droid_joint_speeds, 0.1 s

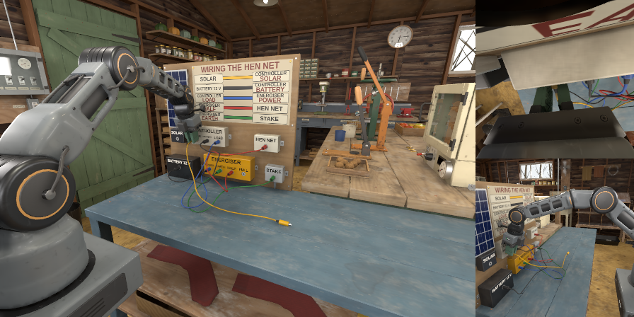R joints -12 44 63 -5 55 15, 683 120 192, 33 0 -95, -1 -100 0, 12. Torso joints 485. Base. Camera -89 -457 375, 87 41 -28, 43 -90 -1

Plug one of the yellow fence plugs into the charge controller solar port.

[0.00, 0.00, 0.00, 0.00, 0.00, 0.00, 0.71, 0.000, 0.000, 0.000, 0.00]
